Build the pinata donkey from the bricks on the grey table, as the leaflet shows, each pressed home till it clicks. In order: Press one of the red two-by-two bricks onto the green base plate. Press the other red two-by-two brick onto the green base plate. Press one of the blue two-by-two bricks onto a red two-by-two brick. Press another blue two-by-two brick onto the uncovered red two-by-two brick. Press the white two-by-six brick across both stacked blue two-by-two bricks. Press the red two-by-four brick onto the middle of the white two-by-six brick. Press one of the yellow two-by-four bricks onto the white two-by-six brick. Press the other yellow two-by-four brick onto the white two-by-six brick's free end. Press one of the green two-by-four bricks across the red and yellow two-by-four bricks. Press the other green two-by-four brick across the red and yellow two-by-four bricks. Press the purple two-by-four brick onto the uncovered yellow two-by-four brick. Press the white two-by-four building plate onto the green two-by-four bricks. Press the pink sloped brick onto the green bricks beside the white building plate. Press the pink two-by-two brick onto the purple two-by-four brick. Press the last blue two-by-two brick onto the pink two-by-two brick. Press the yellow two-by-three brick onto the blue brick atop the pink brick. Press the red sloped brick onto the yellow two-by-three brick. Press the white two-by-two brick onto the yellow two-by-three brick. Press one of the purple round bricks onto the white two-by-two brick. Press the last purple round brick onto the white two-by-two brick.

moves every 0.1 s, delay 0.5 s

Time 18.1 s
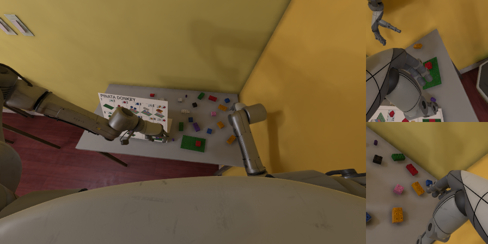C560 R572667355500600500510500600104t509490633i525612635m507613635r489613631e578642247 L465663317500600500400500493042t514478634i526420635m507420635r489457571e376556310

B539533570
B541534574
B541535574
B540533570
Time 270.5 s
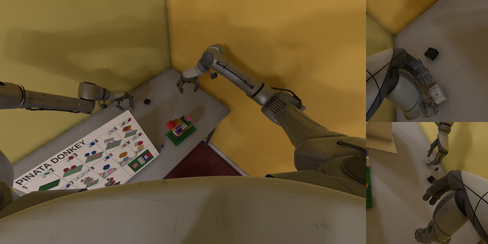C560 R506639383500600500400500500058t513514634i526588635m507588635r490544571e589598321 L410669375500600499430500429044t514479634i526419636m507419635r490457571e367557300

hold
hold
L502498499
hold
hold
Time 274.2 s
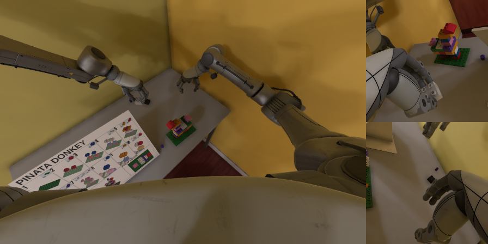C560 R506639383500600500400500500058t513514634i526588635m507588635r490544571e589598321 L444628356500600500400500503025t515471634i525429635m506429635r489453560e376523307

L536491479499519499500t503466487
L537492478500518499500t502466487
L539493477500518500500t502466487
L541497476500518500500t502466487
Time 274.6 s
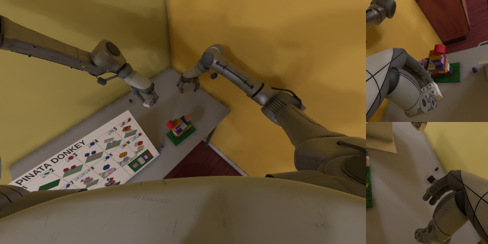C560 R506639383500600500400500500058t513514634i526588635m507588635r490544571e589598321 L458623348499600501405499530025t515471634i525429635m506429635r489453560e383520313

L542503475500517500500t502466487
L536509479500514500500t502466487
L523515487500510500500t502466487
L510515493500506499500t502466487
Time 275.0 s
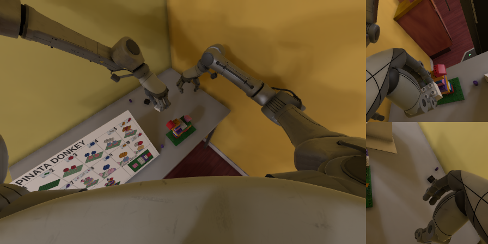C560 R506639383500600500400500500058t513514634i526588635m507588635r490544571e589598321 L473619340500600501417500555025t515471634i525429635m506429635r489453560e394518319

L502507496t502466487
L499501498t502466487
L499499499500500500500t502466487i498518494
L500499499t502466487
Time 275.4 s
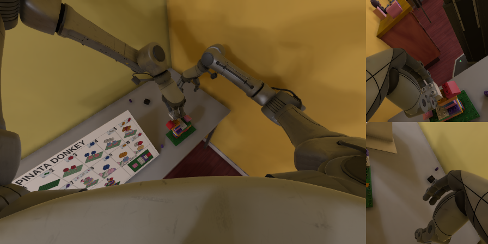C560 R506639383500600500400500500058t513514634i526588635m507588635r490544571e589598321 L489621331499600500432499573025t515471634i525429635m506429635r489453560e410518327

Lt502466487
L500500499t502466487
L498502499499500501500t502466487
L497506499t502466487
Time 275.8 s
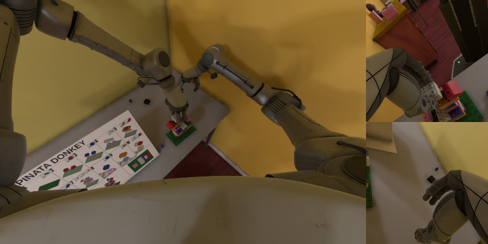C560 R506639383500600500400500500058t513514634i526588635m507588635r490544571e589598321 L491625330500600500434500575025t515471634i525429635m506429635r489453560e413522329

L498510499499499501500t502466487
L499512499t502466487
L499510498t502466487
L499508498t501466487
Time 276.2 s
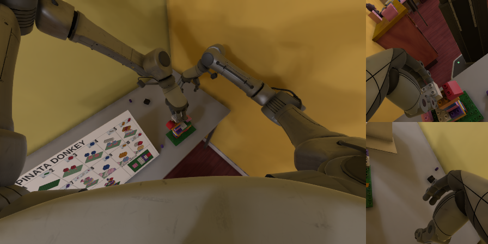C560 R506639383500600500400500500058t513514634i526588635m507588635r490544571e589598321 L491625330500600500434500575025t515471634i526429635m506429635r489453560e413522329

L499506498t501466487
Lt501466487
L500501499t501466487
Lt501466487
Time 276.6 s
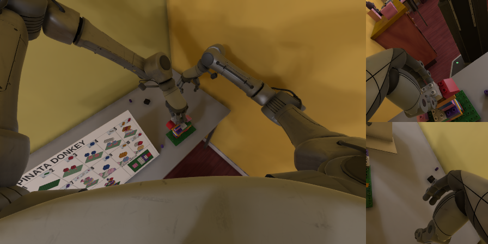C560 R506639383500600500400500500058t513514634i526588635m507588635r490544571e589598321 L490629330498600498434500575025t515471634i526429635m506429635r489453560e414525330

Lt501466487
Lt501466487
L500501499t501466487
L500503499t501466487
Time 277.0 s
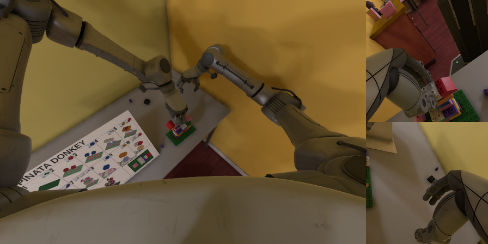C560 R506639383500600500400500500058t513514634i526588635m507588635r490544571e589598321 L490631330498600499434500575025t515471634i526429635m506429635r489453560e414527330

L499506499t501466487
L499507500t501466487
L499508500t501466487
L499509500t501465486
L499510500t504464485i497519493
Lt504463485i497520493m499518492
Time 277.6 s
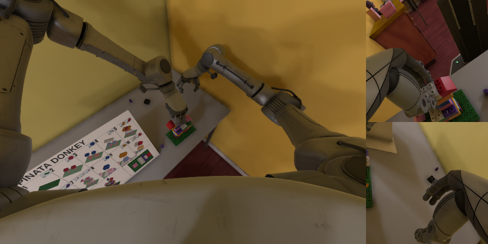C560 R506639383500600500400500500058t513514634i526588635m507588635r490544571e589598321 L490632330498600499434500575025t515471634i526429635m507429635r489453560e415527330

Lt504463485
Lt504463485
Lt504463485
L499506500t502480494i499510497m500509497
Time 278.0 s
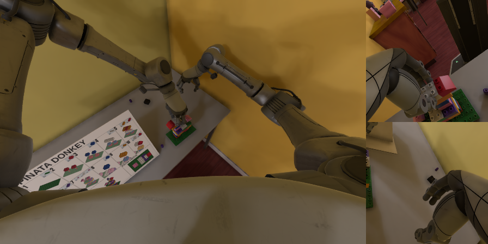C560 R506639383500600500400500500058t513514634i526588635m507588635r490544571e589598322 L490633330499600499434500575025t515471634i526429635m507429635r489453560e415528331

L500499500t500499500i500501500m500501500
L500497499t500501500i500499500m500499500
L500497499
Lt500500499i500499500
Lm500500499
L500493498t499504500i500495500m500496500
L500485498t499506500i500493500m500491500r500502505
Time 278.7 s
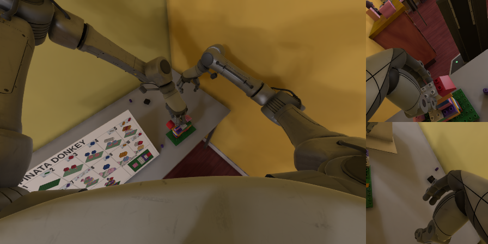C560 R506639383500600500400500500058t513514634i526588635m507588635r490544571e589598322 L490632330498600499434500575027t515471634i525429635m506428635r489453560e415528331

L497479503501497500500m500493501r501503507e496485496
L491479509500491500500t500502501m500497501r501503507e487484493
L486483514500486500500r500501506
L483491518500484500500r500501504
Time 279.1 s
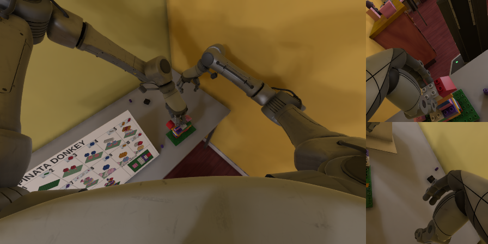C560 R506639383500600500400500500058t513514634i526588635m507588635r490544571e589598321 L490632330498600499434500575030t515474633i525427635m506427635r489453560e414527330

R499499499 L483498519500483500500r500500503
L485503518500483499500
L486506517500483500500r500500501
L487508517501483500500
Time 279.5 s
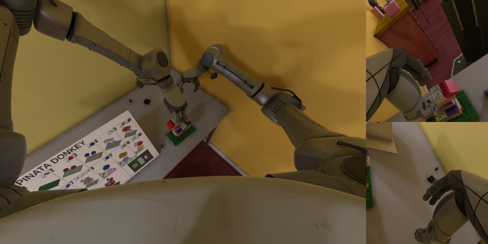C560 R506639383500600500400500500058t513514634i526588635m507588635r490544571e589598321 L488625332498600499429500571043t514479634i525420635m506420635r489456567e411521328

L488510516501483500500
L489513515501483500500
L491516515501483500500
L493519513501484500500
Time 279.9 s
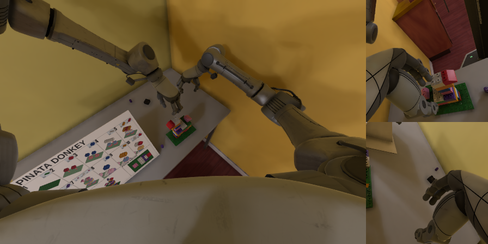C560 R506639383500600500400500500058t513514634i526588635m507588635r490544571e589598321 L482623340499600498414500551042t514479634i525420635m506420636r489456571e403520325

L496520509501487500500
L499518505500490500500
L501512502500493500500
L501505500
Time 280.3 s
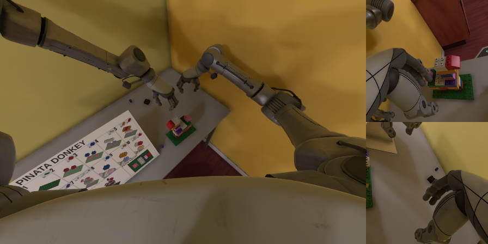C560 R506639383500600500400500500058t513514634i526588635m507588635r490544571e589598321 L477628347499600498404500528042t514479634i525420635m506420636r489457571e397524323

hold
hold
hold
hold
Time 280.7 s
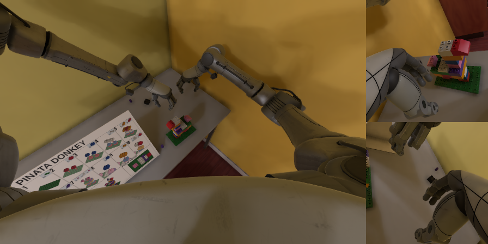C560 R506639383500600500400500500058t513514634i526588635m507588635r490544571e589598321 L475636352500600498400500509042t514479634i525420635m506420636r489457571e395530322

hold
R499499498
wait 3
Lt500501500i500498501m500501499
Lt499507501i499490502m500510494
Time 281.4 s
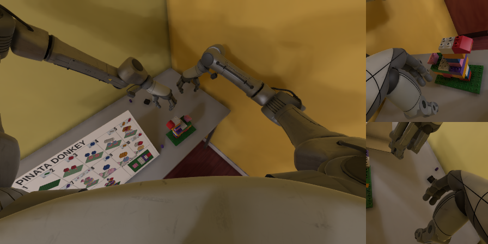C560 R506639383500600500400500500058t513514634i526588635m507588635r490544571e589598321 L475638352500600498400500506042t514479634i525420635m506420636r489457571e394531323

Lt497518501i495480501m499524478
Lt496526499i493476499m500530458
Lt496525498i494479498m501521453
Li495487497m501508470
Lm501502489
Lm500500496
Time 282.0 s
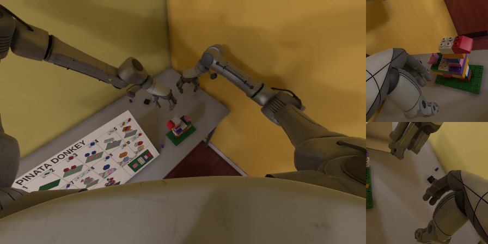C560 R506639383500600500400500500058t513514634i526588635m507588635r490544571e589598321 L475638352500600498400500506044t513480635i525417637m506423634r489457571e394531323

hold
hold
L491499505501498500500t501495501i500507501
L480499511501494500500t501491501i500511501
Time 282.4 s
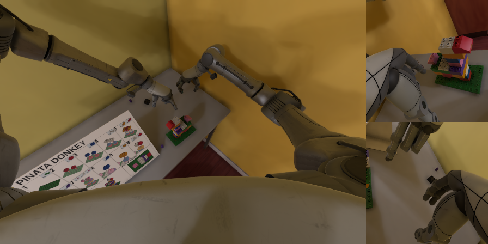C560 R506639383500600500400500500058t513514634i526588635m507588635r490544571e589598321 L475638352500600498400500506071t509509633i518390635m507453584r489457571e394531323

L468499518500490500500t502489501i500513501
L460499524500486500500t502489500i500511500
L456499526500484500500t502489500i500510500
L455500526501482500500t502489500i500510500
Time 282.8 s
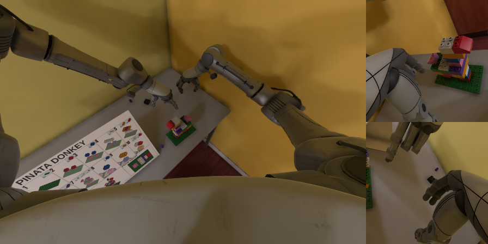C560 R506639383500600500400500500058t513514634i526588635m507588635r490544571e589598321 L475638352500600498400500506073t509510633i516388634m507453580r489457571e394531323

L457501525501481500500t502489500i500511500
L459501525501481500500t502489500i500511500
L461503524500481501500t502490500i500511500
L461504523500481501500t501491500i500511500
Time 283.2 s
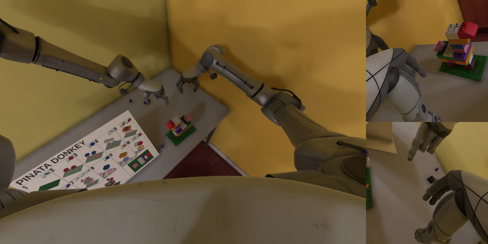C560 R506639383500600500400500500058t513514634i526588635m507588635r490544571e589598321 L463638360500600499400500492055t511498634i516402635m507453580r489457571e387532318

L462506523501481501500t501493500i500504500
L461509523501481500500t501493500i500504500
L461513524501482500500t499500500i500504500
L461519524501482501500t501489497i502517496m500500498r500500498
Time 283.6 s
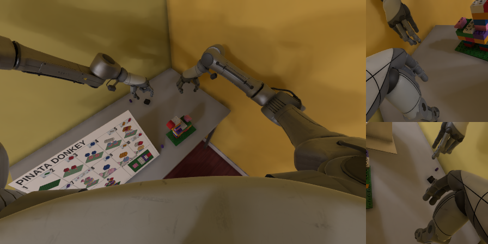C560 R506639383500600500400500500058t513514634i526588635m507588635r490544571e589598321 L444638371501600499406501466035t513485634i516416635m507453580r489457571e378534312

L466527521501483501500t500500501i500501500m500500501r500500501
L473533517501484501500t500499500i500498500m500500501r500500501
L484532510501488501500t500490498i500507498m500500499r500500499
L494526504501492501500t500500501i499498501m500499500r500500499
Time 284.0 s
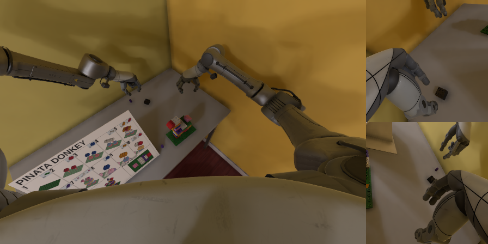C560 R506639383500600500400500500058t513514634i526588635m507588635r490544571e589598321 L427641382501600499419500441021t514475634i516424635m507453580r489457571e374537308

L499515500t500494499i500503499m500500499
Lt499505501i499492502m500500501r500500501
hold
Lt499504501
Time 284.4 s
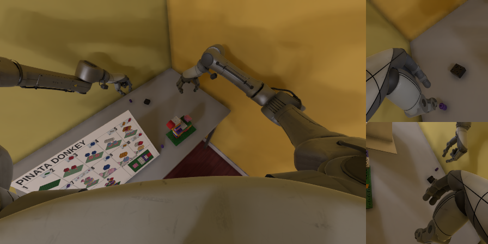C560 R506639383500600500400500500058t513514634i526588635m507588635r490544571e589598321 L412652391501600499437500422015t515472634i517429635m507453580r489457572e373548308

hold
L502502498
L502506498
L501511498
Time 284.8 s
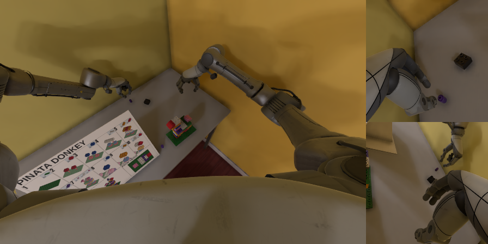C560 R506639383500600500400500500058t513514634i526588635m507588635r490544571e589598321 L410660392500600500443500418009t516467633i517432634m507453580r489457571e374554308

L501515499
L501518499
L501519498
L501515498
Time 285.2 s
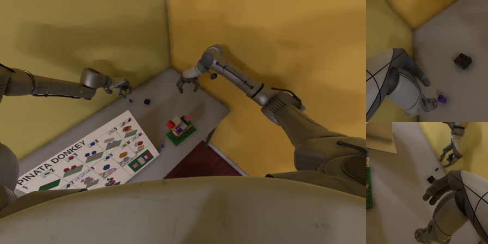C560 R506639383500600500400500500058t513514634i526588635m507588635r490544571e589598321 L410660392500600500442500418015t515471634i516428635m507453580r489457571e374555308

L501511499
L501505499
hold
hold
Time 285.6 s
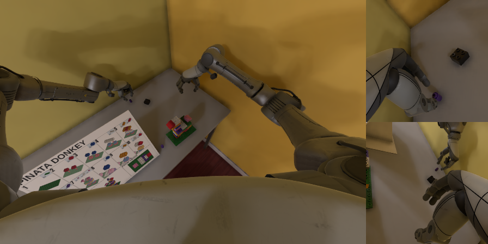C560 R506639383500600500400500500058t513514634i526588635m507588635r490544571e589598321 L410667392500600500442500418015t515471634i516428635m507453580r489457571e375561308

Lt501497500i500501500
Lt501494500i500505500
Lt501494500
Lt501495500i500505500
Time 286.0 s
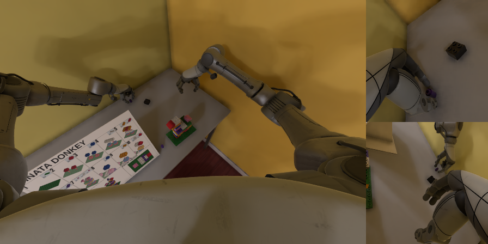C560 R506639383500600500400500500058t513514634i526588635m507588635r490544571e589598321 L410672392500600500442500418015t515471634i516427635m507453580r489457571e377566308

Lt501496500i501505500
Lt501496500i501505500
Lt501496500i501505500
Lt500497499i500504499
Lt501490496i501510496m500500498r500500498
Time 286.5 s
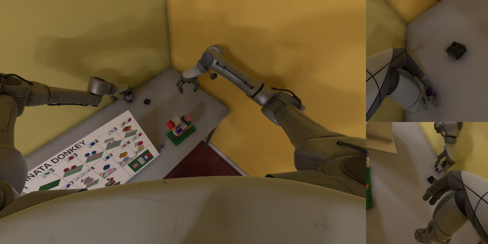C560 R506639383500600500400500500058t513514634i526588635m507588635r490544571e589598321 L410672392500600500442500418008t516467634i516431635m507453580r489457571e376566308

Lt501484494i502516494m500500496r500500497
Lt502483494i503516494r500500497
Lt502483494m500500497r500500497
Lt501484494m500500497r500500497
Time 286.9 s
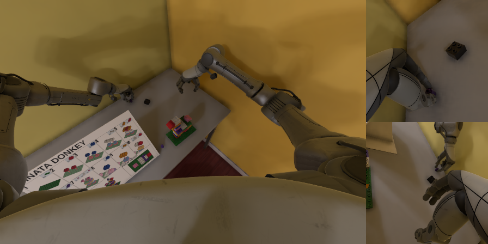C560 R506639383500600500400500500058t513514634i526588635m507588635r490544571e589598321 L410672392500600500442500418003t516463635i517435636m507453580r489457571e376566308

Lt501484495m500500497r500500497
Lt501484495m500500497r500500497
L501497499t502484495m500500497r500499497
L501488499t502484495m500500497r500499497
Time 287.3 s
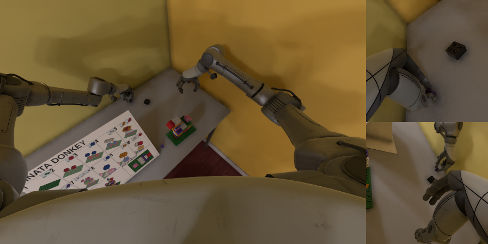C560 R506639383500600500400500500058t513514634i526588635m507588635r490544571e589598321 L410672392500600500442500418002t516462634i517436635m507453577r489457569e377566308

L501477499500501500500t502484495m500500497r500499497
L503463497500505500500t502484495m500500497r500499498
L507454493500511500500t502484495m500499497
L515452488500516500500t502484494r500498499
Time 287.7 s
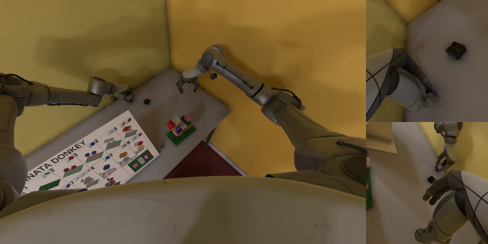C560 R506639383500600500400500500058t513514634i526588635m507588635r490544571e589598321 L410672392500600500442500418001t517462634i518436635m507453573r489456565e376566308

L521456484500518500500t502484494
L524462481499519500500t502484494
L526467480499519500500t502485495
L528472479499519500500t502485495
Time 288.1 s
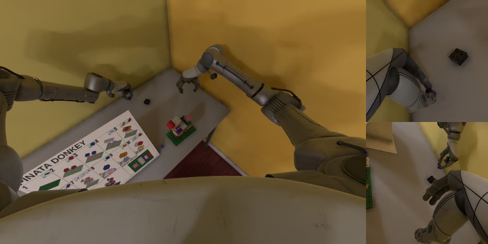C560 R506639382500600500400500500058t513514634i526588635m507588635r490544571e589598321 L411664391500600500440500420001t517462634i518436635m507452570r489455561e375558308

L528476478499519500500
L528479478499519500500
L528481478499519500500
L528483478499520499500
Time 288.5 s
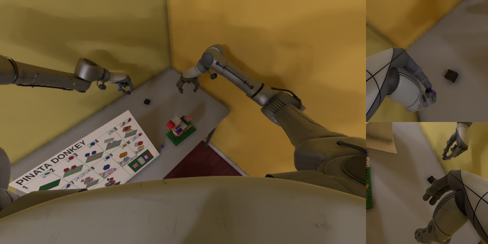C560 R506639383500600500400500500058t513514634i526588635m507588635r490544571e589598321 L418645386500600501422500437002t517462634i518436635m507452568r489453560e373542307

L528484479499520499500
L529485478499519500500
L529486478499519500500
L529487478499519500500
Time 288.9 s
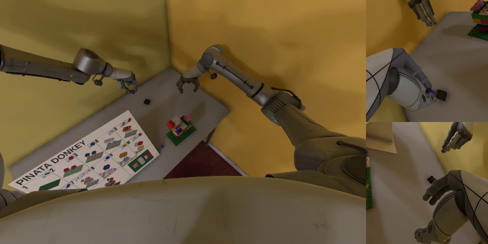C560 R506639383500600500400500500058t513514634i526588635m507588635r490544571e589598321 L430635377499600501408500460002t517462634i518436635m507452568r489453560e374532308

L529488478500519500500
L530488477500519500500
L529489477499519500500
L530490477499519500500
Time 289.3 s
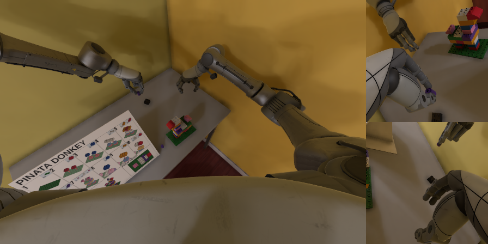C560 R506639383500600500400500500058t513514634i526588635m507588635r490544571e589598321 L441629369500600501401500488002t517462634i518436635m507452568r489453560e378527310

L531491477500518500500
L532491475500518500500
L533492474499519500500
L535494473499519500500
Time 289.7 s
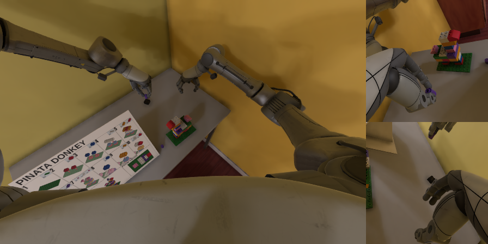C560 R506639383500600500400500500058t513514634i526588635m507588635r490544571e589598321 L453624360500600501401500515002t517462634i518436635m507452568r489453560e383523313

L537496471499518500500
L538501471500517500500
L537506472500516500500
L527513478500513500500
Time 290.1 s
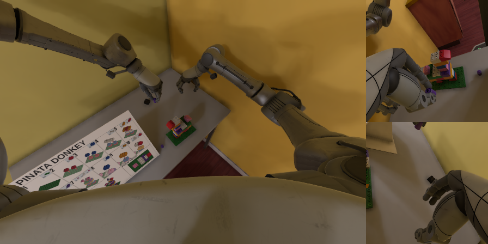C560 R506639383500600500400500500058t513514634i526588635m507588635r490544571e589598321 L466620350500600501409499542002t517462634i518436635m507452568r489453560e391520318

L515516487500509499500
L505511494
hold
L499499499500500500500
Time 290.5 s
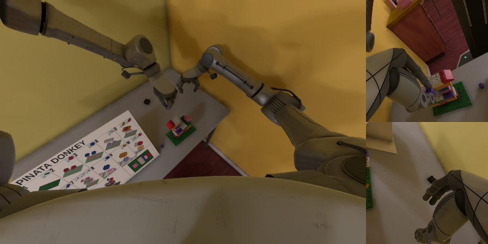C560 R506639383500600500400500500058t513514634i526588635m507588635r490544571e589598321 L482619338500600500424499565002t517462634i518436635m507452568r489453560e404519325

hold
L500500499
L499502500500500498500
L498505501499500497500
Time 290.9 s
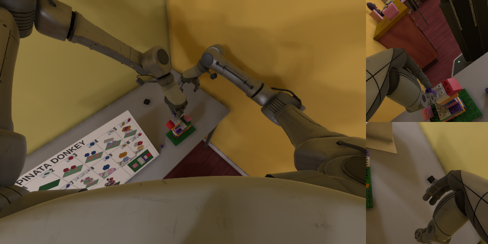C560 R506639383500600500400500500058t513514634i526588635m507588635r490544571e589598321 L490624332500600500434500575002t517462634i518436635m507452568r489453560e412523329

L498505500
L499504499500500499500
L500502499
hold
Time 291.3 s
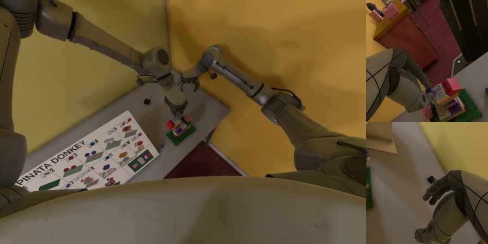C560 R506639383500600500400500500058t513514634i526588635m507588635r490544571e589598321 L490624332500600500434500575002t517462634i518436635m507452568r489453560e412523329

L500500499
hold
hold
hold
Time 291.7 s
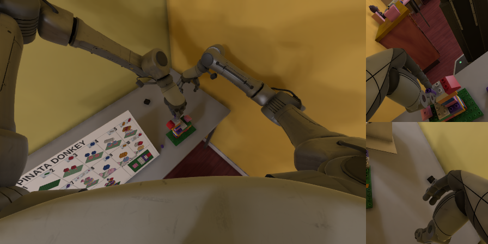C560 R506639383500600500400500500058t513514634i526588635m507588635r490544571e589598321 L490627333503600499434502575002t517462634i518436635m507452568r489453560e411526329

L500503499
L500505499
hold
hold
L500500499t503488497i501512496
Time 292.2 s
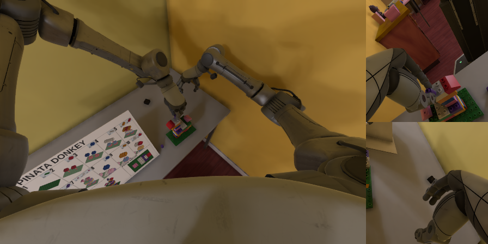C560 R506639383500600500400500500058t513514634i526588635m507588635r490544571e589598321 L490627333503600499434502575002t517462634i518436635m507452568r489453560e410527329

L500499499t501496499i500504499
L500499499t500501500i500499500
hold
Li500499500
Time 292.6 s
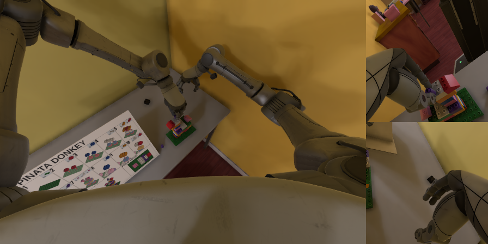C560 R506639383500600500400500500058t513514634i526588635m507588635r490544571e589598321 L490628333503600499434502575002t517462634i518436635m507452568r489453560e411527329

L500498499t500501500
L500489498501500501500t500503500i500497500
L498481500502499501500t499506500i500494500m500501503r500501503
L486481508502495501500t499506500i499495500m500501505r500501506
L473488516501490501500m500502508e477489489
L461498519500486500500m500501508r500501506e470498487
L456508518499484500500m500502504r500502505
